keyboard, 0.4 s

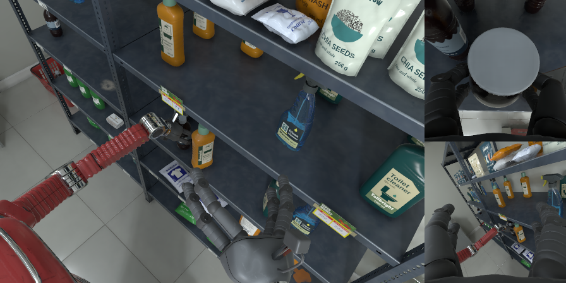R 61 423 224, -19 7 98, 92 35 15, 126, tips 18 -74 147, 18 74 147, -18 74 147, -18 -74 147. L -64 1060 815, 44 75 49, 75 -1 -66, 49, tips 19 34 146, 18 -31 146, -18 -39 146, -18 41 146. Camera 1151, 4 81 59, 100 -5 0

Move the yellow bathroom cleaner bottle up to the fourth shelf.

L> d1 z40 thumb 0 16 1 index 0 -19 0 middle 0 -14 0 ring 0 13 0
